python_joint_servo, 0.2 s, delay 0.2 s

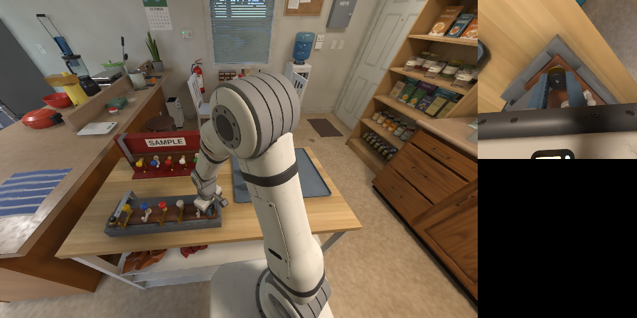R joints -34 20 131 0 29 165, 375 217 96, 0 0 -100, -76 65 0, 24. Torso joints 554. Base. Camera 6 140 731, 73 -9 -68, -12 -99 0
arm.servo_j([-0.601, 0.350, 2.294, 0.005, 0.497, 2.876])
arm.gripper.move(0.024)
torso.move(0.554)
base.move(0.000, 0.000, 0.000)

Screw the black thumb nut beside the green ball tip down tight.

arm.servo_j([-0.601, 0.353, 2.294, 0.005, 0.495, 2.878])
arm.gripper.move(0.039)
